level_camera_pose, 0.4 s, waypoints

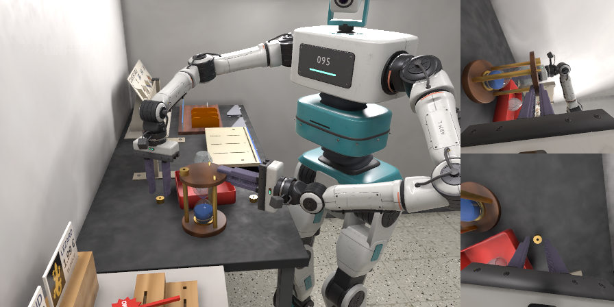R -218 603 1033, 0 100 1, -94 0 34, 40. L -19 484 923, -87 0 50, 0 -100 0, 10. Base. Camera 645, 0 42 91, 100 0 0
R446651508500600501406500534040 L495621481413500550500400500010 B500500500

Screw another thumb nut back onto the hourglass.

R445657508500600501406500534040 L495621481413499550501400500001
